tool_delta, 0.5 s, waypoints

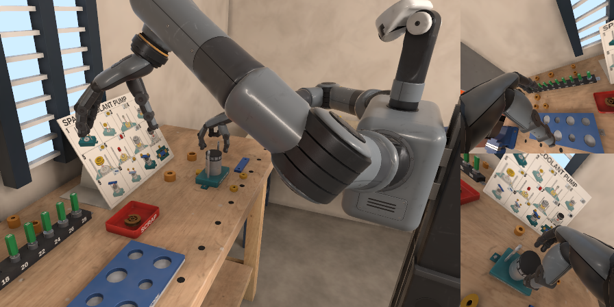R -35 463 1096, 0 100 0, -95 0 32, 66, tips 17 5 123, 27 88 125, 6 88 125, -13 41 66. L -196 215 600, 0 100 0, 98 0 19, 96, tips 17 13 122, 29 -106 123, 6 -107 125, -18 -107 121. Base. Camera 588, 2 41 91, 100 -5 0

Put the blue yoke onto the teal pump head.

R500500500500500500504t500482498i501517498m500456451r500500501 L500500500 B500500500
